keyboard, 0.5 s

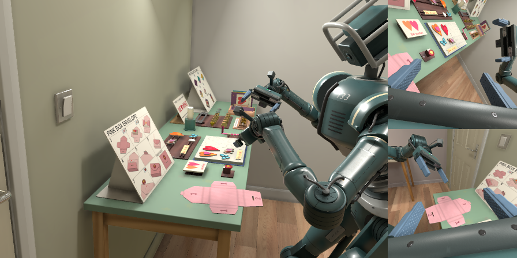R 260 305 1373, -51 22 -83, -85 -29 44, 110. L 206 361 1173, -6 43 90, 76 -57 32, 110. Base. Camera 597, 1 29 96, 100 -4 0

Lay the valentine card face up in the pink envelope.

L> a44 f110 s64 k27 q21 l4
